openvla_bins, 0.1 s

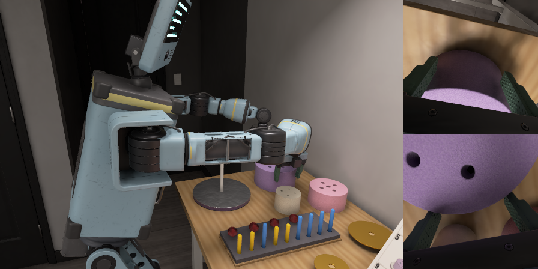R 353 174 1145, -3 88 48, 96 -10 26, 90. L 300 116 1317, 6 99 16, 96 -10 26, 90. Base. Camera 1478, -1 -95 -33

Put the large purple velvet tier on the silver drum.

127 129 131 128 128 128 208 129 130 126 128 128 128 209 128 128 128
